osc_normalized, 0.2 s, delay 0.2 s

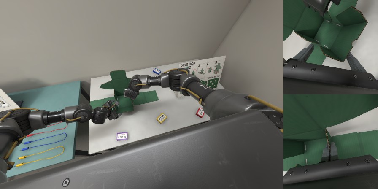R 582 -51 78, 54 -2 -84, -2 -100 1, 2. L 474 80 94, 52 -33 -79, -85 -25 -46, 102. Base. Camera 116 -18 765, 53 -14 -84, -26 -97 0

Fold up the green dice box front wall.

[0.000, 0.000, 0.000, 0.000, 0.000, 0.000, 1.00, 0.129, -0.017, 0.032, 0.052, 0.141, 0.038, -0.85, 0.000, 0.000, 0.000]
